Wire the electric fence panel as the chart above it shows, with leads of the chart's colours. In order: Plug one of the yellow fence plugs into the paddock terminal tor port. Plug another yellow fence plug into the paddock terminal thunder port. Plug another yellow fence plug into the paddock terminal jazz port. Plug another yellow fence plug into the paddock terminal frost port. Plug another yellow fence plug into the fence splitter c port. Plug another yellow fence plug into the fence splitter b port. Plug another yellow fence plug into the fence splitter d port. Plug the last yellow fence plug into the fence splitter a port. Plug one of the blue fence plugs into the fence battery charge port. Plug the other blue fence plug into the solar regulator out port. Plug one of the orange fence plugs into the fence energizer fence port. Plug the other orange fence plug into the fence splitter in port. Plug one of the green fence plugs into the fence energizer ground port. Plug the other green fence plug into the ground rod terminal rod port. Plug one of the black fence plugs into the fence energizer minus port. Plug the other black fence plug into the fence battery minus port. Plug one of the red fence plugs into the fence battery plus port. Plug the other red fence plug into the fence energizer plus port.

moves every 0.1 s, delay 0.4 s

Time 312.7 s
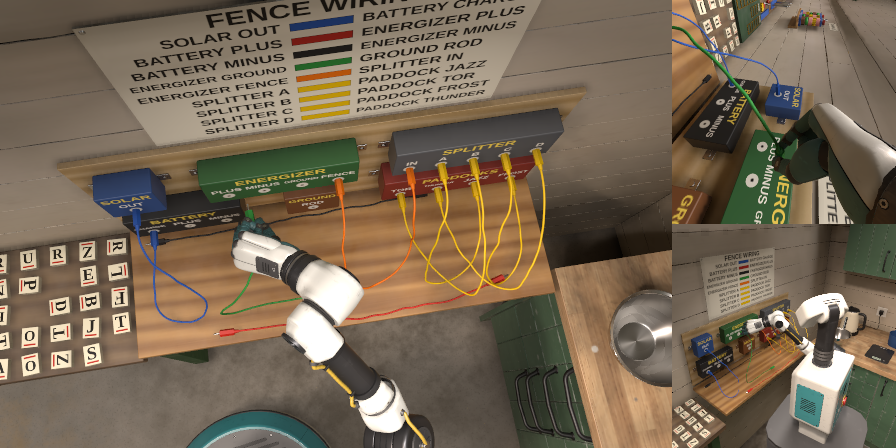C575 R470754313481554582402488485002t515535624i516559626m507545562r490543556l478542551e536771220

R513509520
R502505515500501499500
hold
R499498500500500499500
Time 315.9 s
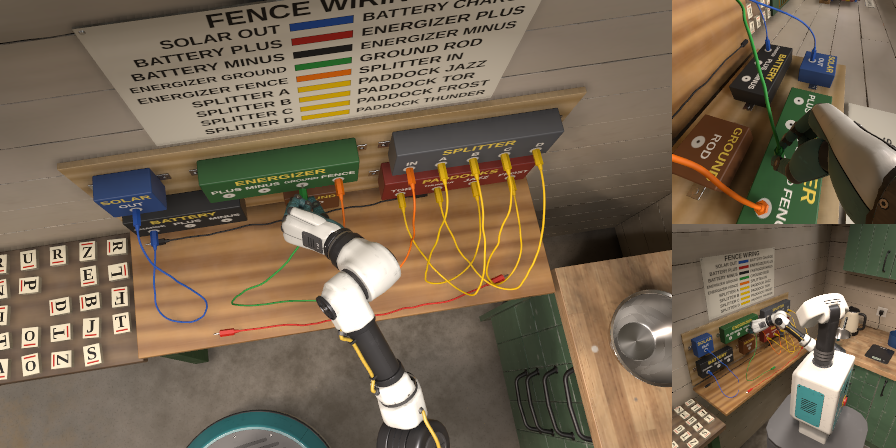C575 R487763326493554584400500491002t516535624i516558626m507545562r490543556l478542551e535770222

hold
hold
hold
R497499505t501524490i500476489m500500501
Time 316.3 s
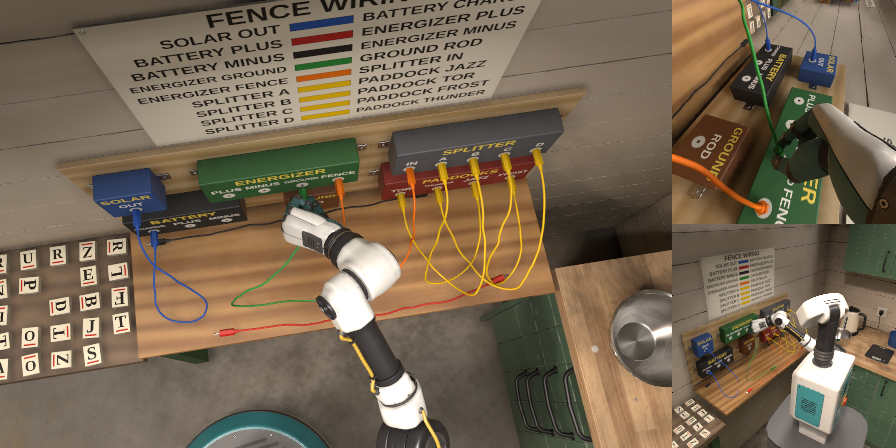C575 R487763326493554584400500492001t516536624i520558626m507545562r490543556l478542551e535770222

R497499509t503534483i502465481
R497499510t504535482i504464479
R498498510
R498499512t504536481
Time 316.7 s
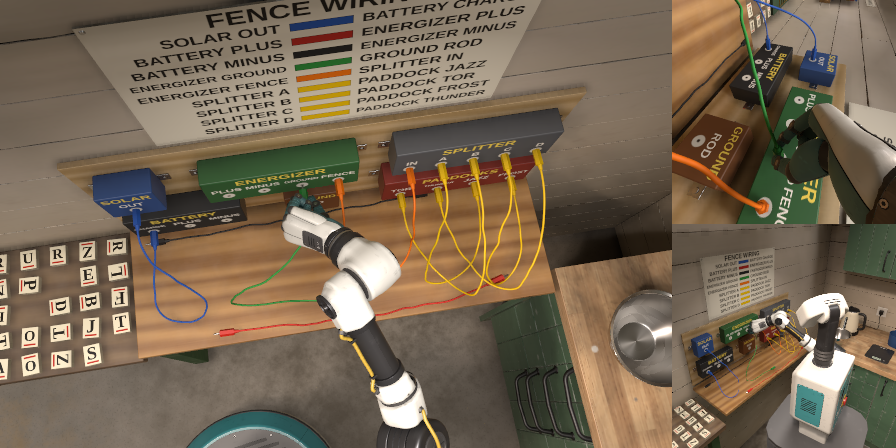C575 R487763327493554584400500492001t516536624i519558626m507545562r490543556l478542551e534770223

R498500512t503535482
hold
R499500509
hold
